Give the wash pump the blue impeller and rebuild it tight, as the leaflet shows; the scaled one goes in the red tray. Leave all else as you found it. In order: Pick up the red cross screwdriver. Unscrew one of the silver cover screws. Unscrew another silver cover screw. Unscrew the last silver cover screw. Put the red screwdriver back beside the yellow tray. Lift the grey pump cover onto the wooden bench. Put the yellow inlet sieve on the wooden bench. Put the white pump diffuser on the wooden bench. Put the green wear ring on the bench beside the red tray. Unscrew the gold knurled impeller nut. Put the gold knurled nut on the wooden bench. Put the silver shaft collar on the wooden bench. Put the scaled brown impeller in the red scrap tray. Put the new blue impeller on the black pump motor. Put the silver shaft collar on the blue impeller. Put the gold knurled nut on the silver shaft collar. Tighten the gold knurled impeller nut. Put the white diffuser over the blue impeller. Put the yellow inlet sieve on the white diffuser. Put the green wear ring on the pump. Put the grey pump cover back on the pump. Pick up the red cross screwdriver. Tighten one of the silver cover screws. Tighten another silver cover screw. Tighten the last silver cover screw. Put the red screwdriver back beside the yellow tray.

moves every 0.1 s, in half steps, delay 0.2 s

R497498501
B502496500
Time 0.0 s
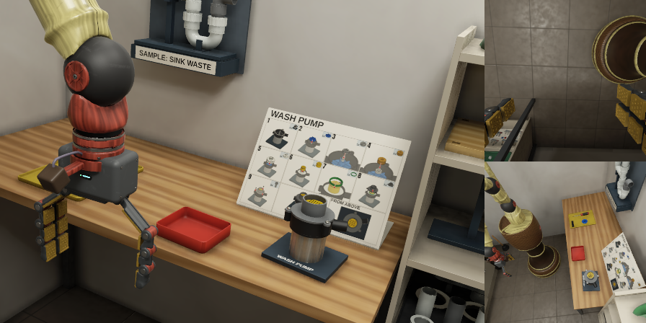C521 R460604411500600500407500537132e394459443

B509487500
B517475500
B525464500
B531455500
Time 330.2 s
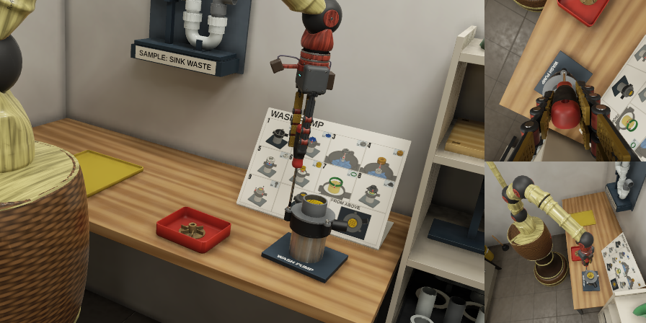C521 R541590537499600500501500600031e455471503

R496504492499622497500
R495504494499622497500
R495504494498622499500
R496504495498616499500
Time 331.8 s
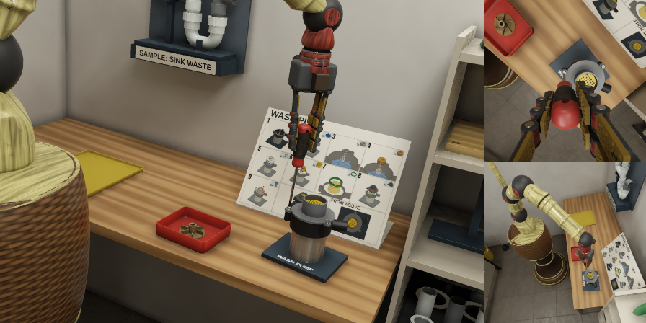C521 R541590536500600500589500545031e455470503

R494496501502380501500
R494496501502380501500
R494494501503380499500
R494496501501380498500
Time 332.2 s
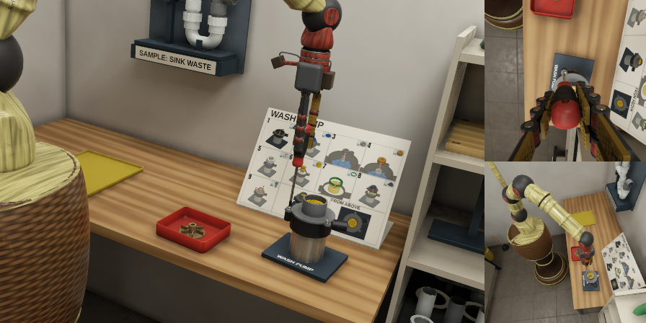C521 R541590537500600500523501597031e455470503

R494496498500380500500
R494496498500378500500
R494494498500378500500
R493494495500380500500
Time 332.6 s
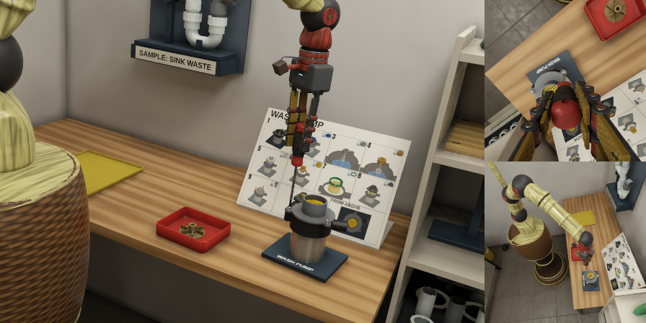C521 R540590537500600500441500581031e454470503

R493496495500380500500
R495496497500380500500
R496496495500380500500
R496496495502380501500
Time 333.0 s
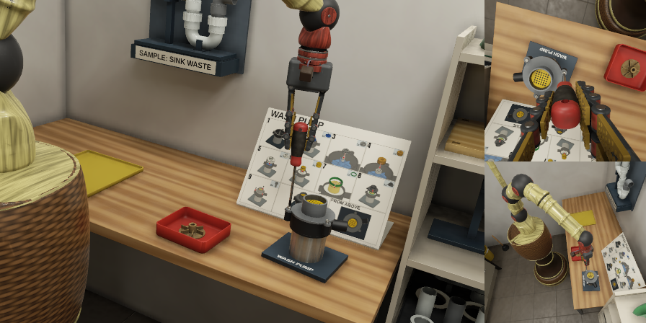C521 R539589537500600500400500507031e454469503

R496496495502378501500
R498496496501378498500
R499496494501380498500
R498496496500388500500
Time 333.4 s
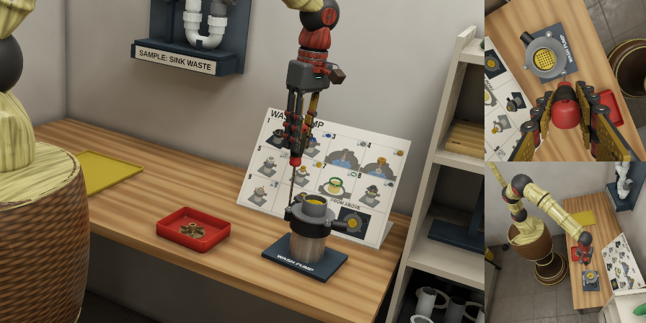C521 R539590536499600500430499428031e454469503

R498502496500428500500
R498508499500478500500
R496508499500542500500
R494502501500592500500
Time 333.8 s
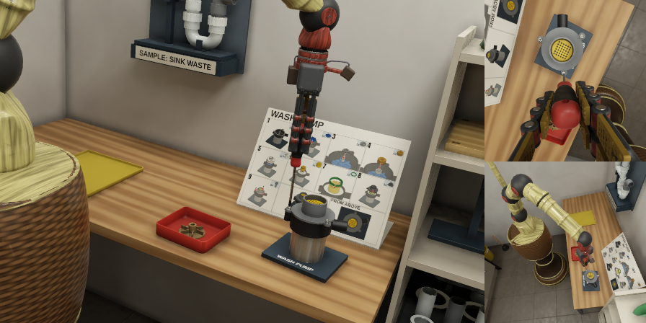C521 R540590536500600500496500400031e454469502

R494502501500618500500
R496502502500622500500
R496502502500622500500
R498502503500622500500
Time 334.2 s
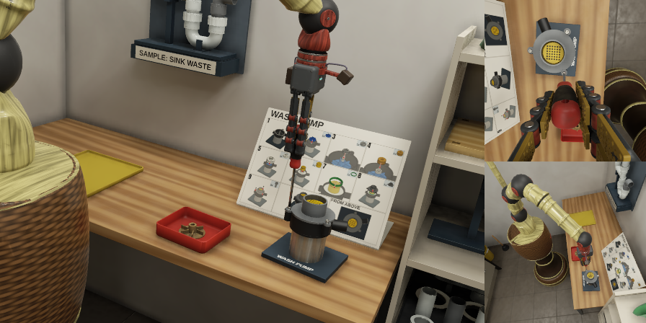C521 R539591536500600500448500415031e454469503

R499502502500624500500
R499502502500624500500
R499502502499624497500
R500502500499622497500
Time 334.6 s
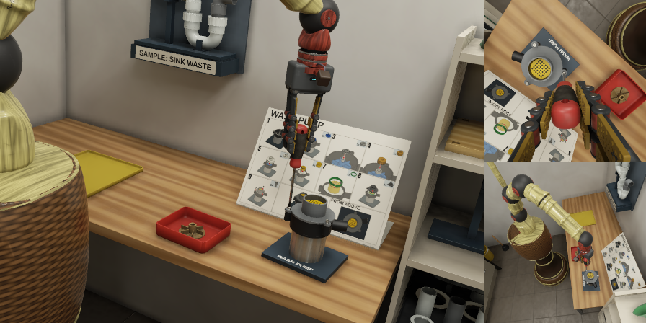C521 R539591537499600500401499485031e455470503

R500502500501622498500
R501502498501624498500
R501502498499624497500
R499502497499622497500
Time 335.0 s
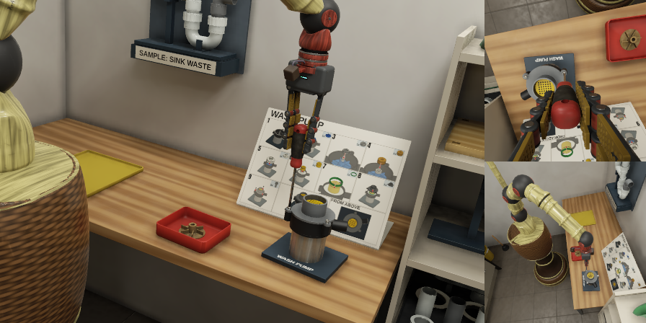C521 R540591537499600500424500565031e455470503

R501502496499622497500
R499502494501624498500
R499502494499624497500
R499502494498622499500
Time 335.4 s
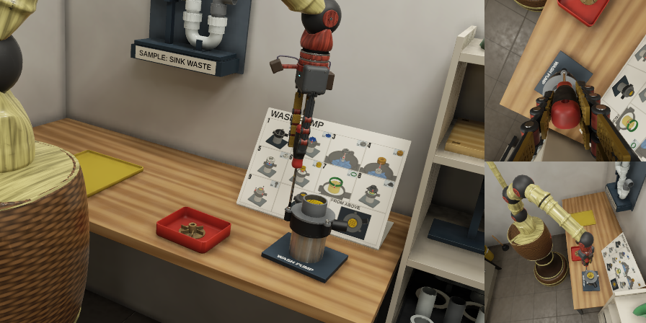C521 R541591537500600500501500600031e456470503

R499502494498622499500
R497502493498624499500
R495502494499624497500
R495502494499614497500
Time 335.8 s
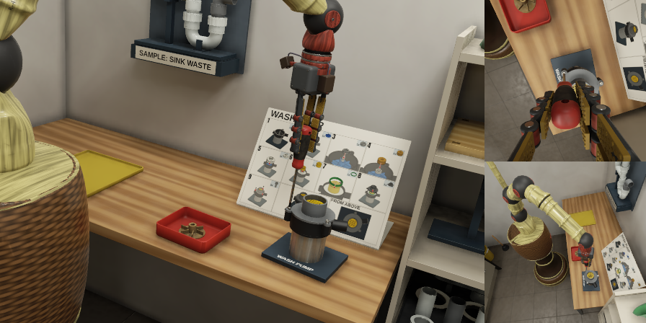C521 R541591536499600500577501563031e456471503

R495502497498574499500
R497502498498530499500
hold
hold
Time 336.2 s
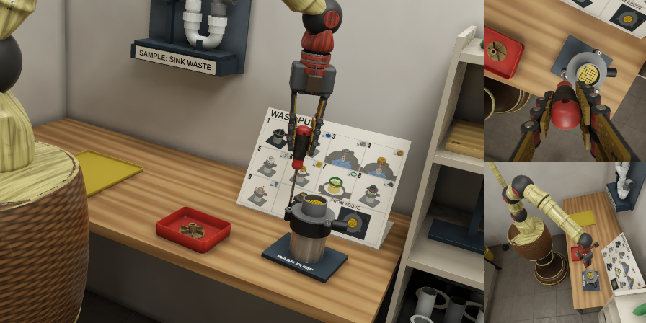C521 R541591536500600501600500495031e456470503

R497496498
R497490498498494499500
R497488501498454499500
R497488501500408500500
R496492502500384500500
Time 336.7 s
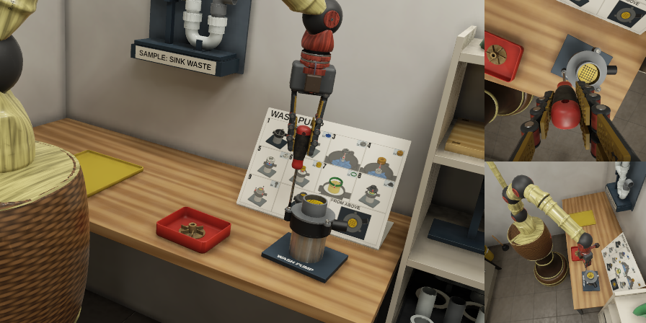C521 R541590536500600500600500494031e455470503

R496496502500380500500
R496496502500380500500
R496496502502380501500
R496496502502380501500
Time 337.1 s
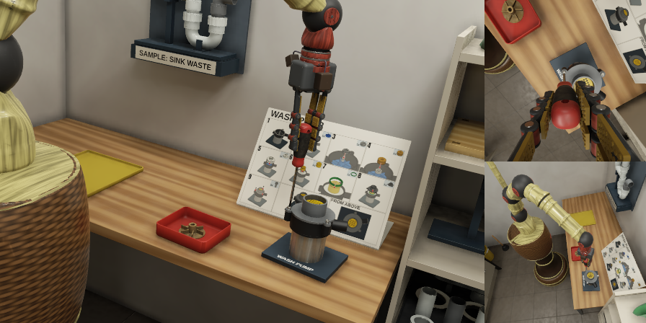C521 R541590536500600499578500563031e455469503

R494496501502380501500
R494496501500380500500
R493496500500378500500
R493496500500378500500
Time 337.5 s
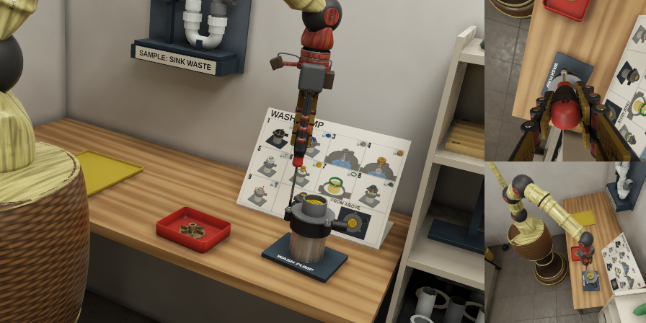C521 R541590537500600500502500600031e455470503

R494496498500380500500
R495496497500380500500
R493496495502380501500
R493494495502380501500
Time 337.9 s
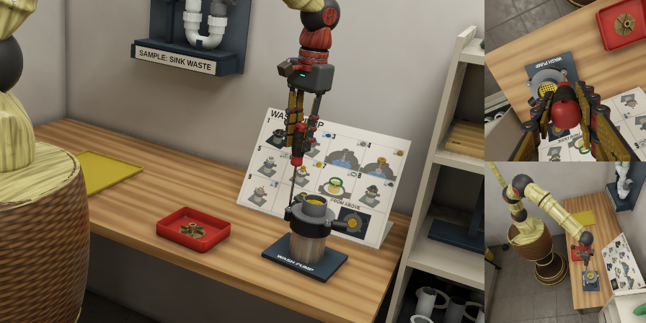C521 R540590537500600499425500566031e455469503

R495494497501380498500
R495496497501378498500
R496496495500378500500
R499496494500380500500
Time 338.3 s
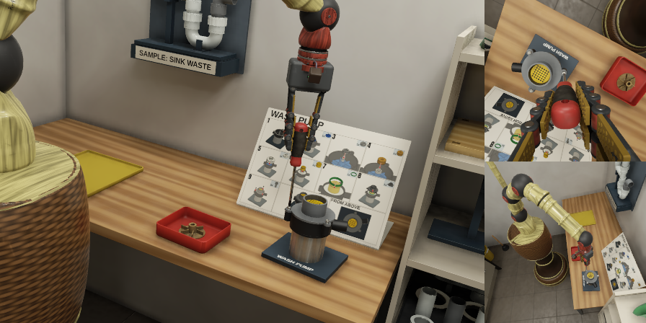C521 R539590537500600500401500486031e454469503

R501496496500380500500
R498496496500380500500
R498496496502386501500
R498502496502426501500
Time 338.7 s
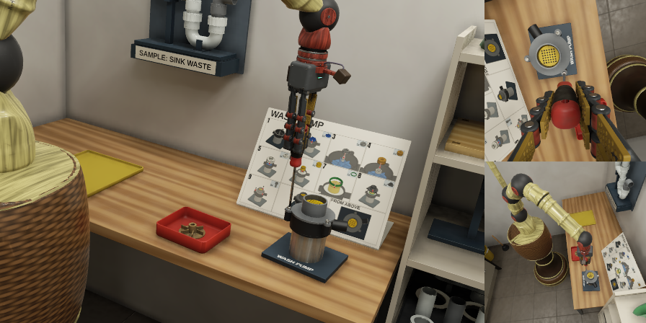C521 R539590536500600500447500415031e454469503

R498508499501480498500
R496506499501544498500
R494502501500592500500
R494502501500616500500
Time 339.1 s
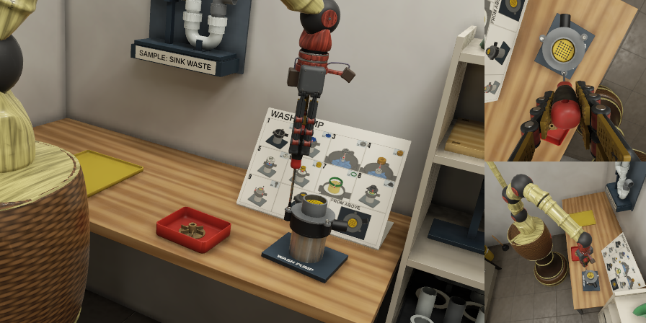C521 R540591536500600500497500400031e455469502

R496502502500622500500
R496502502500624500500
R498502503500624500500
R498502503500622500500
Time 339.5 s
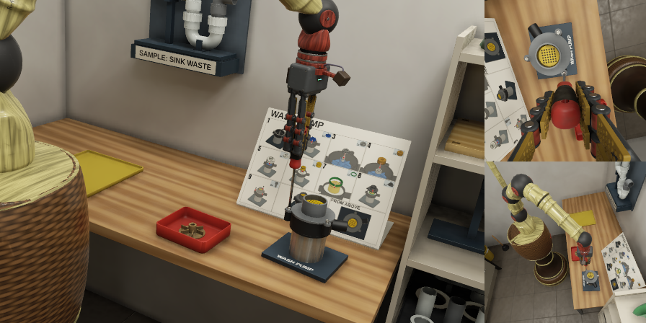C521 R539591536500600500431500428031e455469503

R499502502500622500500
R499502502501622498500
R500502500501624498500
R500502500499624497500
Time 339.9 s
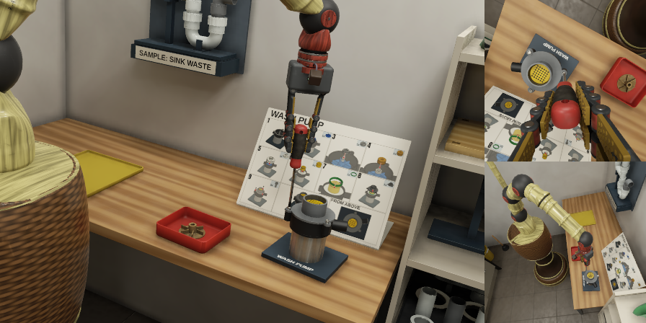C521 R540591537499600500400499506031e455469503

R501502498499624497500
R501502498499622497500
R501502496501622498500
R501502496499622497500
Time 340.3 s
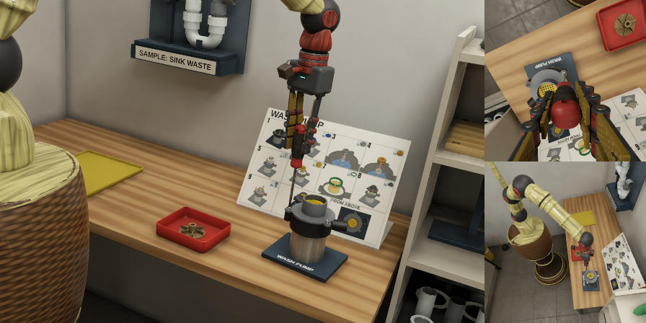C521 R540591537499600500441500581031e456470504

R499502494499624497500
R498502496499624497500
R498502496499624497500
R498502496498622499500
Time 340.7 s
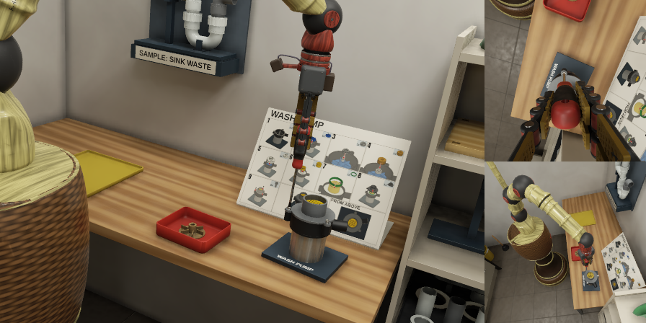C521 R541591537499600500523500597031e456470503

R497502493498622499500
R496502495499622497500
R495502494499616497500
R495502497498576499500
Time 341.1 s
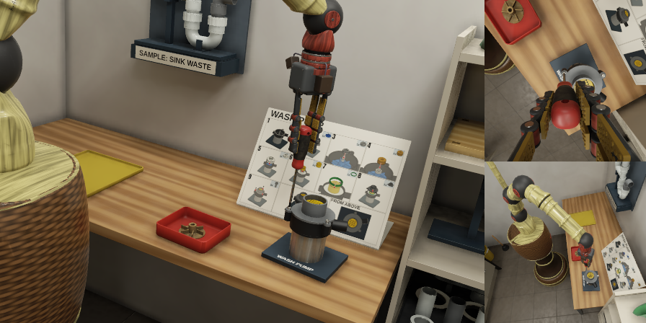C521 R541591536499600500589501545031e456470503

Re497516501
R497502498498506499500
hold
hold
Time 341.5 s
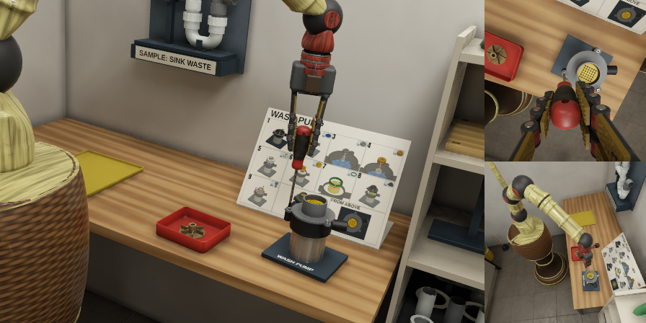C521 R541591536499600500600501493031e456470503

R497494498
R497488498498494499500
R497488501501452498500
R497490501501408498500
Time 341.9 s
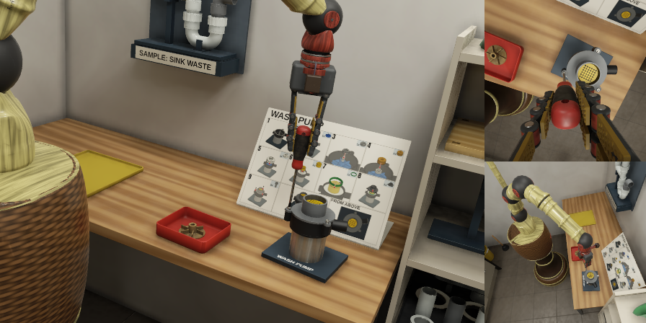C521 R541591536499600500600501492031e456470503

R496494502500384500500
R496494502500380500500
R496496502500380500500
R496496502500380500500
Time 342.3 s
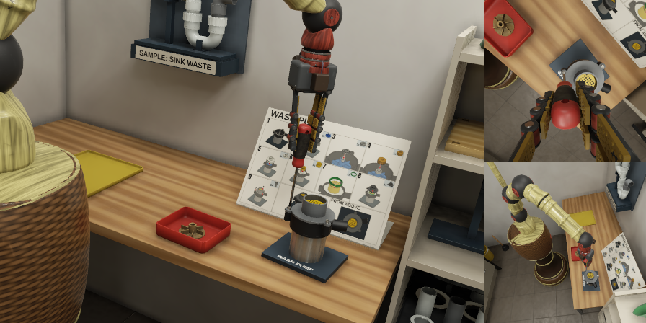C521 R541590536500600500589500545031e455470503

R496496502500380500500
R494496501500380500500
R493496500500380500500
R493494500502380501500
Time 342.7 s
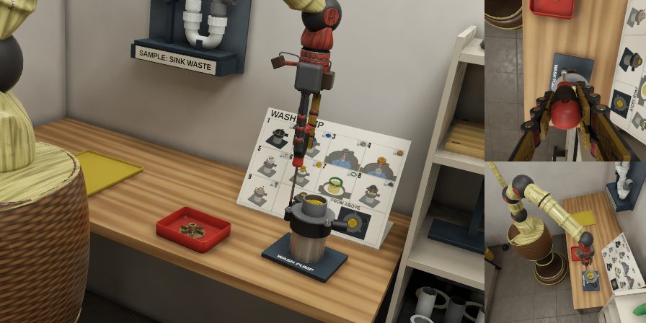C521 R541590537500600500524500597031e455470503

R494494498502378501500
R494496498500378500500
R494496498500380500500
R494496498500380500500
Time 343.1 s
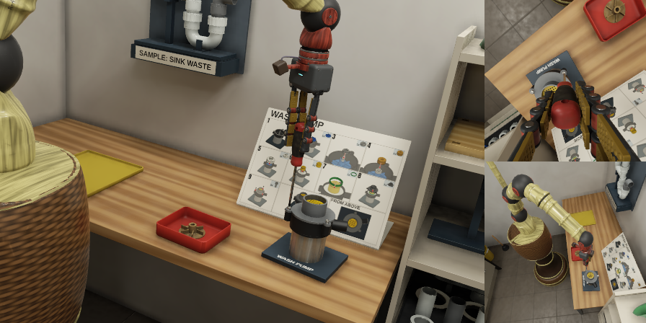C521 R540590537500600500441500581031e454470503

R495496497500380500500
R496496495501380498500
R496494495503378499500
R496496495502378501500
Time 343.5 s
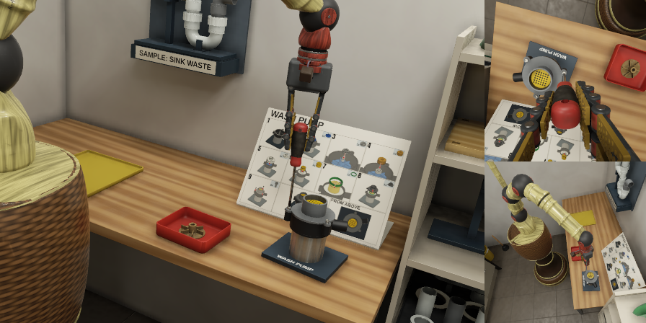C521 R539590537500600500400500507031e454469503

R496496495500380500500
R498498496500380500500
R498496496500380500500
R498496496500386500500
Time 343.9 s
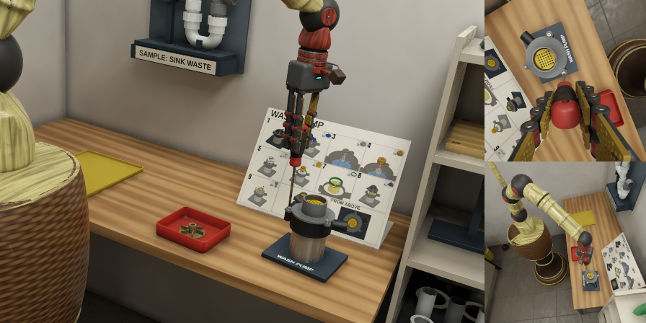C521 R539590536500600500430500428031e454469503

R498502496501426498500
R497508498501480498500
R496508499500544500500
R496502499500592500500
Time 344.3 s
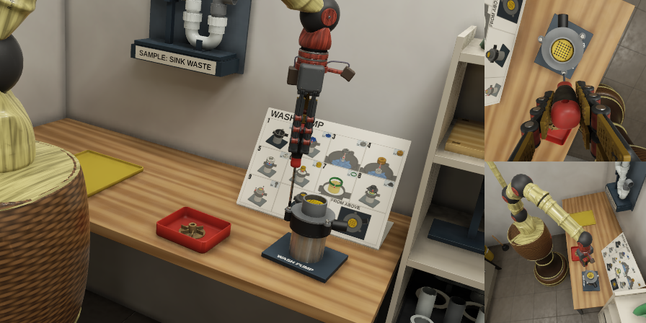C521 R540590536500600500497500400031e454469502

R496502502500616500500
R496502502500622500500
R496502502500624500500
R497502501500624500500
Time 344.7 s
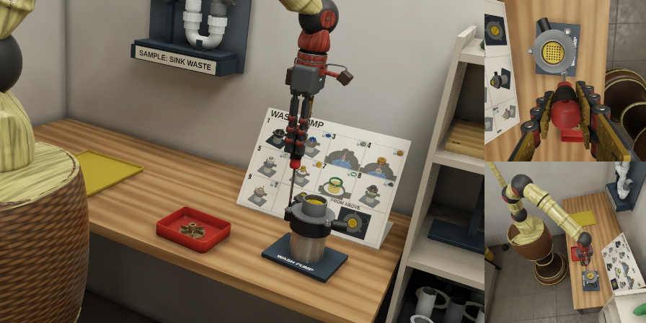C521 R539591536500600500448500415031e454469503

R499502502500622500500
R499502502500622500500
R499502502498622499500
R499502502499624497500
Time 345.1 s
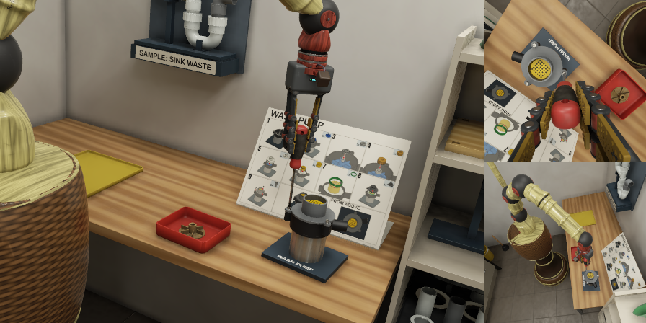C521 R539591537499600500401499485031e455470503

R498502499499624497500
R499502497501622498500
R502502497501622498500
R502502497500624500500
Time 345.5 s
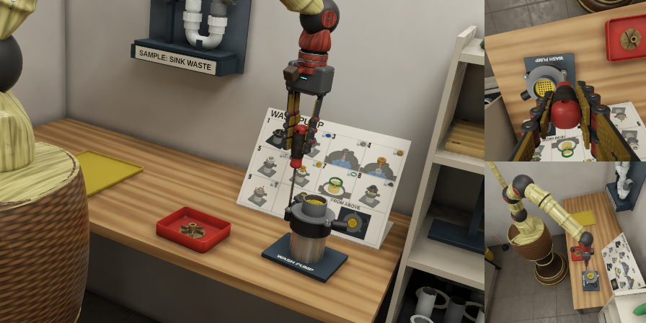C521 R540591537500600500425500566031e455470503

R499502497498624499500
R498502496498622499500
R498502496499622497500
R499502494499622497500
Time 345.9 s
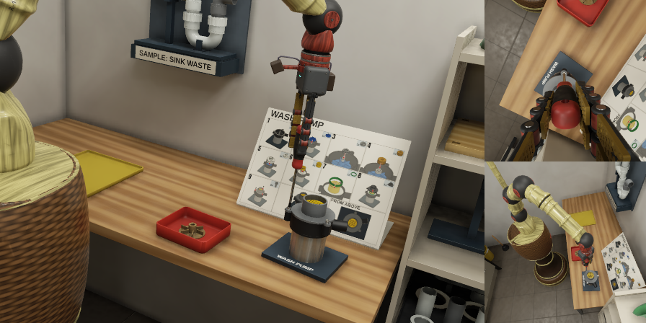C521 R541591537499600500502500600031e456470503

R499502494498624499500
R497502493498624499500
R496502495498622499500
R493502495498614499500
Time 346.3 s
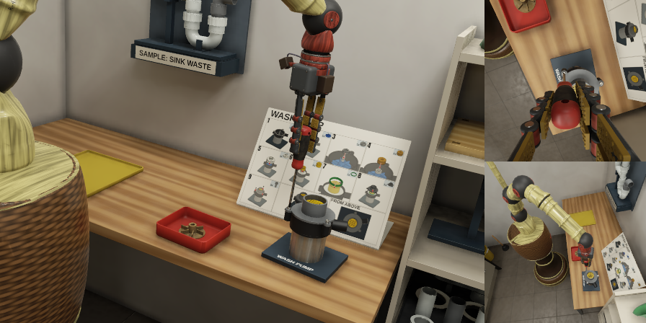C521 R541591536499600500577500563031e456470503

R495502497498574499500
R497502498498532499500
R497502498
hold
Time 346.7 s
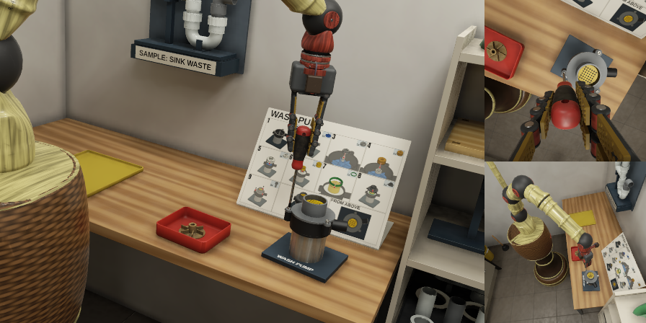C521 R541591536500600500600500495031e456470503

R497500498
R497494498
R497488498498492499500
R497488501501452498500
R496490502501408498500
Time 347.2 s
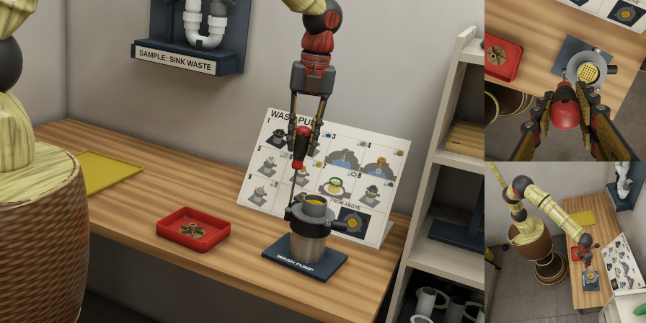C521 R541591536499600500600501492031e456470503

R496494502500384500500
R498496503500380500500
R498496503500380500500
R496496502500380500500
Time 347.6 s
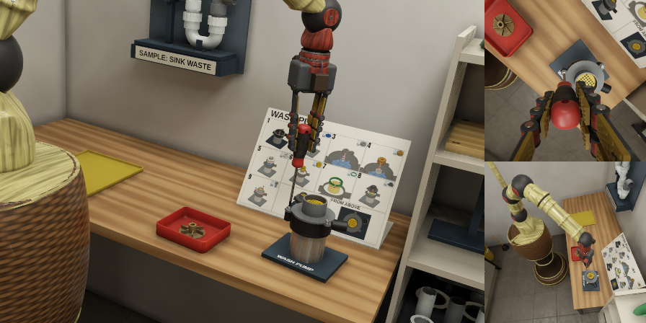C521 R541590536500600500589500545031e455469503

R494494501500380500500
R493496500500380500500
R494496498500378500500
R494496498500378500500
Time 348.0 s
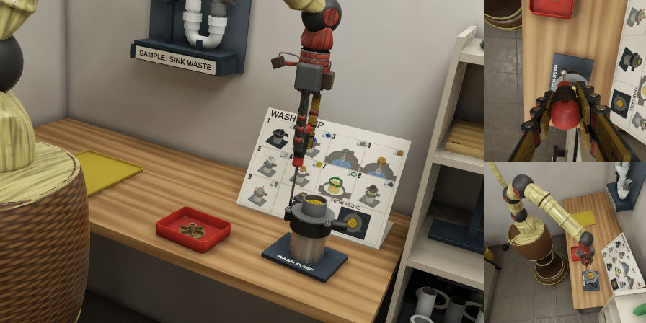C521 R541590537500600500524500597031e455469503

R496496499502380501500
R494496498502380501500
R494496498500380500500
R492496497500380500500
